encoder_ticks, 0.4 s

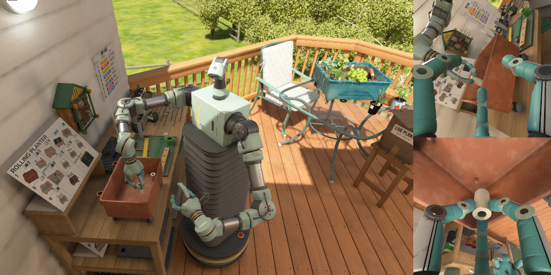R joints 90 22 -97 91 -109 86 67, 517 -28 1043, -3 20 -98, -91 40 11, 22, tips 0 -19 146, 16 9 146, -17 10 146. L joints 17 44 -20 98 -72 92 130, 391 156 1076, -11 -99 0, -86 10 -50, 67, tips 0 42 146, 36 -21 147, -36 -21 146. Torso joints 488. Base. Camera 779 832 1999, -50 -61 -61, -78 62 1
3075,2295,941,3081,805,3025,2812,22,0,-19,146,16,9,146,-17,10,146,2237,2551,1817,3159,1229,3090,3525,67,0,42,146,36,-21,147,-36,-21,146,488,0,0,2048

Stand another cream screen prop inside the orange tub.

3004,2237,930,2990,772,2970,2833,7,0,-12,143,5,2,141,-6,4,141,2237,2551,1817,3160,1229,3088,3526,67,0,42,146,36,-21,147,-36,-21,146,488,0,0,2048
